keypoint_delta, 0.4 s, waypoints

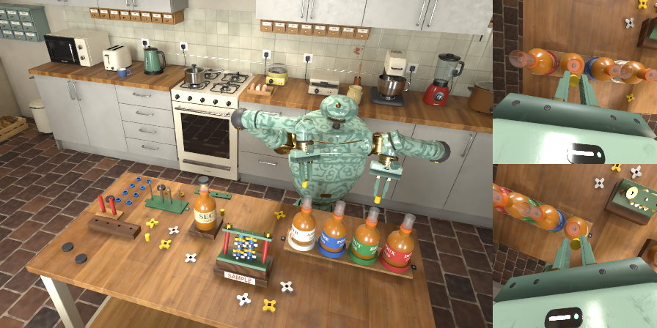R 256 769 1087, 9 92 -37, -95 -3 -30, 19. L 529 784 1011, -14 93 -35, -93 0 37, 19. Base. Camera 1106, 1 54 84, 100 -2 0

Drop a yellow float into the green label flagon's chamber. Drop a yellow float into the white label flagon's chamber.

R500512500498499500508500502 L500500500504500498495500502 B500500500
